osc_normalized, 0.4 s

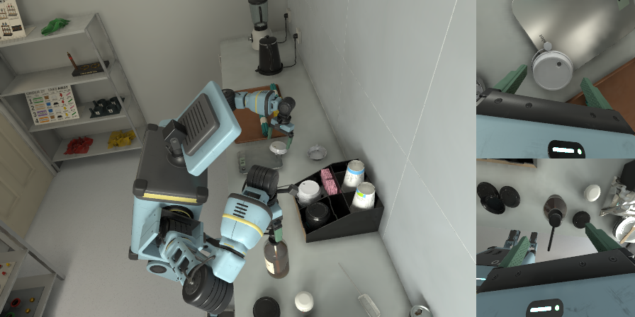R 377 -280 308, 0 -1 -100, 35 -94 1, 110. L 494 371 59, -26 -10 -96, -70 70 12, 106. Base. Camera 368 -860 1165, -6 72 -69, 99 -7 -15

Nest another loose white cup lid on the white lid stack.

[0.000, 0.000, 0.000, 0.000, 0.000, 0.000, -0.99, -0.001, 0.004, -0.170, -0.001, -0.011, -0.021, -0.92, 0.000, 0.000, 0.000]
